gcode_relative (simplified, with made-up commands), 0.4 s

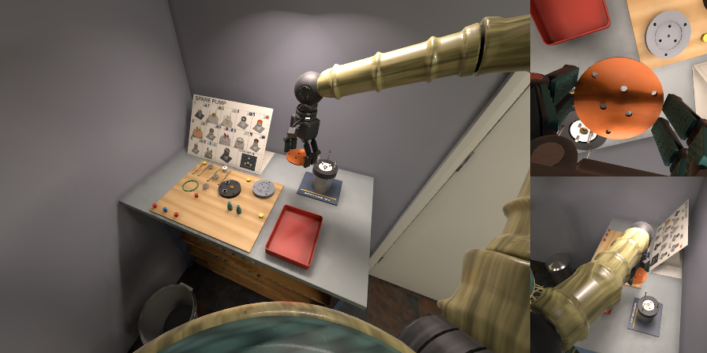R 665 -270 1087, 0 1 -100, 94 35 0, 94. Base. Head -13 43. Camera 131 -20 1521, 71 -16 -68, -23 -97 0

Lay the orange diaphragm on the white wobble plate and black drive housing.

G91 G1 X4.0 Y-74.1 Z-4.0 A0.0 B0.1 C22.7 S92.6
